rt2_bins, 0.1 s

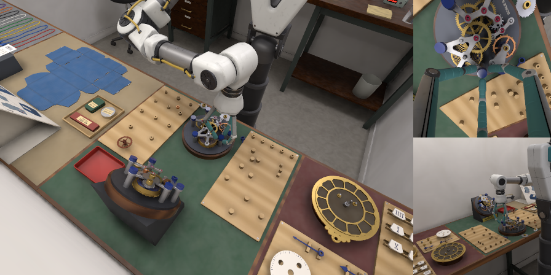R 368 25 938, 0 0 -100, -42 91 0, 25, tips 0 -18 200, 17 11 200, -16 10 199. Camera 827 175 1547, -56 -25 -79, -50 86 8

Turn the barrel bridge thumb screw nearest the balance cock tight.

0 128 128 128 128 128 147 218 128 128 128 128 128 128 128 128 128
